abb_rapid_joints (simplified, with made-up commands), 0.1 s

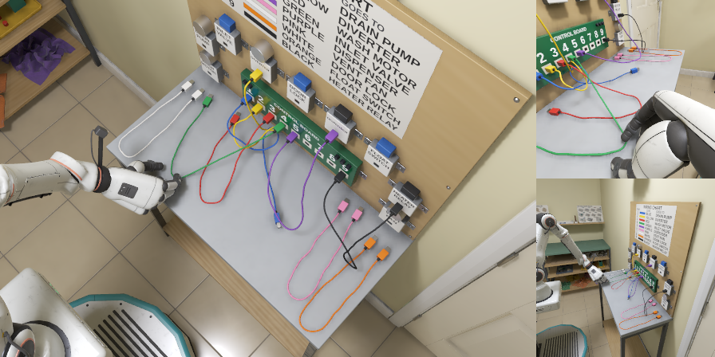R joints -34 22 131 111 -50 32, 581 146 25, 59 22 -78, 19 -97 -12, 16, tips 21 41 176, 22 96 179, 8 62 106, -14 57 94, -30 55 85. Torso joints 493. Base. Camera 362 -459 1368, 27 27 -92, 69 -72 -1
MoveAbsJ [-33.8,21.6,130.7,111.1,-49.7,32.3], v10, fine, tool0;
g_MoveTo 16.5;
Set_thumb [21.5,40.8,176.3];
Set_index [22.1,95.7,178.9];
Set_middle [7.6,61.5,105.5];
Set_ring [-14.4,57.2,94.0];
Set_little [-30.1,55.2,84.7];
Set_torso [493.0];
Set_base [0.0,0.0,0.0];

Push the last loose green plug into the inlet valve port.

MoveAbsJ [-33.4,21.0,130.2,112.8,-49.1,29.9], v80, fine, tool0;
g_MoveTo 13.0;
Set_thumb [21.5,41.0,176.3];
Set_index [18.8,88.0,177.0];
Set_middle [8.2,61.7,105.7];
Set_ring [-14.5,57.2,94.0];
Set_little [-30.4,55.3,84.7];
Set_base [-0.1,0.1,0.0];
